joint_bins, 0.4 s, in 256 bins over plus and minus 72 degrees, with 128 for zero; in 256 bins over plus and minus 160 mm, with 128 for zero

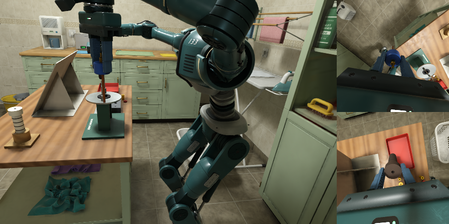R joints 107 51 -109 73 -103 96 -74, 547 -465 216, 2 -44 -90, -100 -5 1, 43. L joints 134 58 -110 97 115 -105 77, 421 318 356, 1 0 -100, 62 -79 0, 39. Torso joints 379. Base. Camera 343 859 469, -16 -90 -40, -99 15 6

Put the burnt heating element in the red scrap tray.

125 143 124 136 118 119 124 78 128 128 128 128 128 128 128 0 128 128 128 128
